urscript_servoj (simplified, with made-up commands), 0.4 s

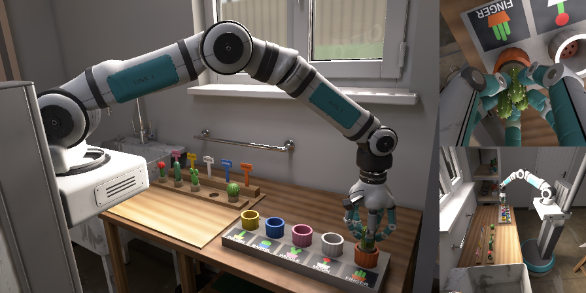R joints 49 66 64 0 51 -67, 509 -508 892, 0 0 -100, 95 31 0, 23, tips 0 -16 146, 21 -7 147, 14 19 146, -10 14 146, -22 -7 147. Torso joints 792. Base. Camera -286 -651 1383, 76 57 -31, 58 -81 -7
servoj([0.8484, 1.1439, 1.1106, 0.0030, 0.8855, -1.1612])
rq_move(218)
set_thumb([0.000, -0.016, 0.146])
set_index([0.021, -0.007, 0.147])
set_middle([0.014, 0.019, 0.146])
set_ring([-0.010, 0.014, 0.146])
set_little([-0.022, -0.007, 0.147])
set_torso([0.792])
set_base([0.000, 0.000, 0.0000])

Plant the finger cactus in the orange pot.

servoj([0.8479, 1.1545, 1.1058, 0.0029, 0.8785, -1.1607])
rq_move(243)
set_thumb([0.001, -0.013, 0.145])
set_index([0.014, -0.006, 0.144])
set_middle([0.008, 0.014, 0.143])
set_ring([-0.006, 0.012, 0.144])
set_little([-0.016, -0.006, 0.144])
